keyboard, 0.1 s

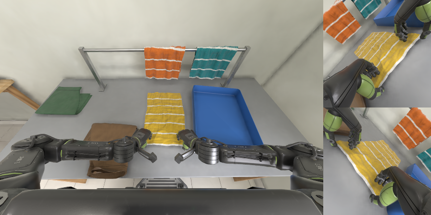R 109 588 214, -2 100 4, -34 -5 94, 38, tips 15 20 124, 21 73 126, 4 73 125, -13 73 122, -28 76 109. L -80 588 219, 1 100 5, -35 5 -94, 37, tips 15 -21 124, 21 -73 126, 4 -73 125, -13 -73 122, -28 -75 109. Base. Head 0 52. Camera 611, 0 79 61, 100 0 0

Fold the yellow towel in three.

R> f2 x1 L> f2 x1
